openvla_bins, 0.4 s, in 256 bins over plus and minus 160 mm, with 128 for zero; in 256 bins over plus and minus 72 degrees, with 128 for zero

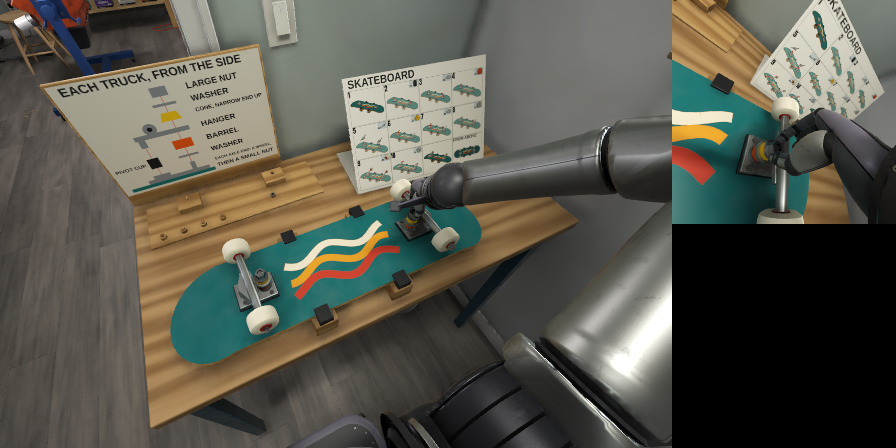R 173 -27 672, 0 62 78, 2 -78 62, 3, tips 10 27 104, 14 50 105, 5 37 56, -8 34 50. Base. Head -25 52. Camera 635, 0 -62 -79

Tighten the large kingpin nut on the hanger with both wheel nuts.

128 128 128 129 165 176 0 129 128 128 128 128 128 128 129 126 128 129 125 128 128 128 128 128
